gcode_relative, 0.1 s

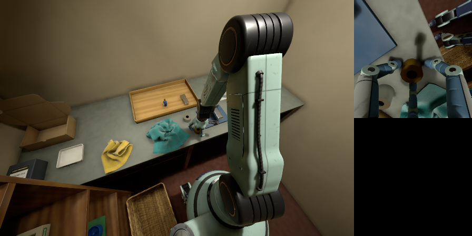R 351 -61 843, 0 0 -100, -51 86 0, 56, tips 0 -36 146, 31 18 146, -31 18 147. Base. Head -18 56. Camera 38 188 1544, 53 -17 -83, -31 -95 0

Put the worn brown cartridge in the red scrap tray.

G91 G1 X0.6 Y-0.6 Z17.1 A0.0 B0.0 C-1.1 S56.7
